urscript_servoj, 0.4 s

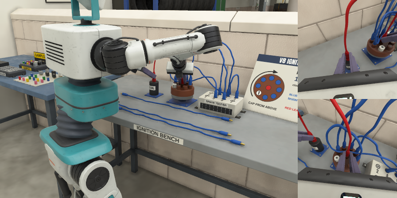R joints 101 29 -115 101 50 -35 65, 602 -9 123, 61 43 -67, 58 -82 0, 15. L joints 93 52 -111 127 23 -66 93, 552 181 122, 81 -6 -59, -8 -100 -1, 15. Torso joints 392. Base. Camera -407 -948 521, 60 73 -34, 77 -64 -1
servoj([1.7658, 0.5000, -2.0143, 1.7651, 0.8707, -0.6130, 1.1266]) # right
rq_move(226) # right
servoj([1.6227, 0.8991, -1.9401, 2.2158, 0.3938, -1.1574, 1.6175]) # left
rq_move(226) # left
set_torso([0.392])
set_base([0.000, 0.000, 0.0000])

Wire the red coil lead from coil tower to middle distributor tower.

servoj([1.7672, 0.4987, -2.0153, 1.7639, 0.8777, -0.6129, 1.1233]) # right
rq_move(196) # right
servoj([1.6216, 0.8995, -1.9407, 2.2173, 0.3909, -1.1585, 1.6191]) # left
rq_move(196) # left
set_base([0.000, 0.000, 0.0001])
